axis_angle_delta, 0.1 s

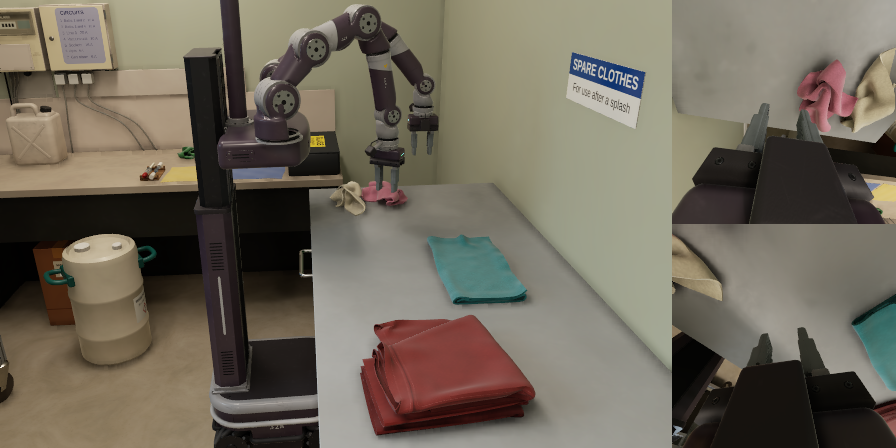R 380 -85 936, 0 -1 -100, 84 -54 0, 39. L 538 141 981, -1 -1 -100, -100 3 1, 42. Base. Camera 79 -1796 1534, 8 92 -38, 100 -9 -2

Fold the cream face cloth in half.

right position: -2.2 3.4 -1.2; rotation: 0.09 0.10 -0.99 8.6
left position: 0.5 1.1 0.2; rotation: -0.02 0.06 -1.00 1.0
base: 0.0 0.0 0.0
